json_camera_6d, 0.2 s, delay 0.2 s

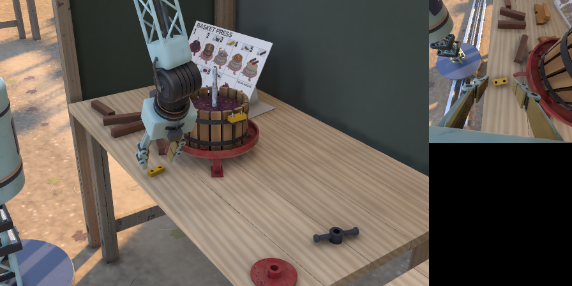R -163 42 1419, -23 55 80, 89 -22 40, 74. Camera 1531, 0 -88 -47
{"arm": {"position": [-0.163, 0.042, 1.419], "rotation": [-0.396, -0.804, 0.444, 0.889, -0.215, 0.404], "gripper": 0.074}}

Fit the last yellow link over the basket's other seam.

{"arm": {"position": [-0.171, 0.060, 1.445], "rotation": [-0.396, -0.804, 0.444, 0.889, -0.215, 0.404], "gripper": 0.074}}
